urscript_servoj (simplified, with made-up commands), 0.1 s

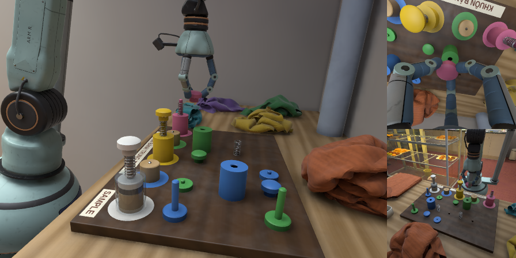R joints 3 -5 98 0 76 -66, 382 -19 181, -1 0 -100, 45 89 0, 29, tips 0 -26 146, 11 10 143, -23 12 146. Torso joints 146. Base. Camera 368 -687 297, 3 95 -31, 100 -2 4
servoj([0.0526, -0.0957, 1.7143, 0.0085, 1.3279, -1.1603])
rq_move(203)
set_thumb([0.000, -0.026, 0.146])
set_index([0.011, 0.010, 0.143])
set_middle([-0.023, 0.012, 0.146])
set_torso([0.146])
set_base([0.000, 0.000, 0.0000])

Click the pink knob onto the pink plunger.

servoj([-0.0912, -0.1234, 1.7461, -0.0101, 1.3238, -0.9975])
rq_move(230)
set_thumb([0.000, 0.004, 0.129])
set_index([-0.010, -0.003, 0.128])
set_middle([0.011, -0.018, 0.117])
